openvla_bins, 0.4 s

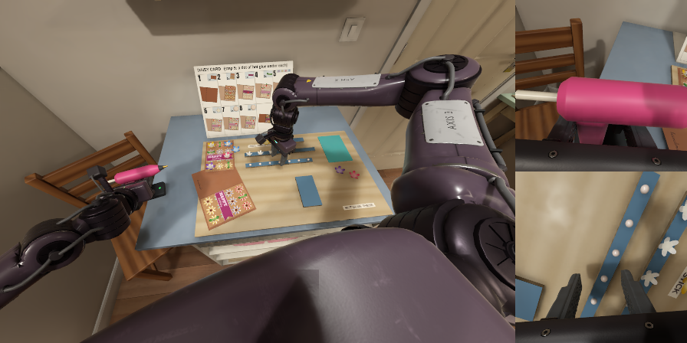R 83 -54 695, -1 58 82, -55 -68 48, 47. L -373 30 542, -29 -33 90, 94 -28 20, 47. Base. Head -23 55. Camera 599, 0 -57 -82

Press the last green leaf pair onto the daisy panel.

165 98 153 128 160 175 109 128 128 128 128 128 128 107 128 128 128 128 128
